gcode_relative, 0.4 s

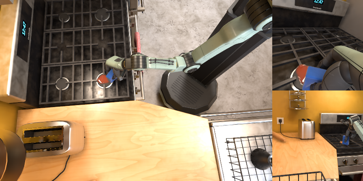R 575 -417 33, 35 -3 -93, -8 -100 0, 5, tips 19 37 149, 31 61 150, 8 62 150, -14 52 67. Camera 755 -66 1009, -20 -18 -96, -65 76 0

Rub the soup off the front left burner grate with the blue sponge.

G91 G1 X49.7 Y-5.6 Z3.0 A0.0 B-0.1 C0.0 S0.0
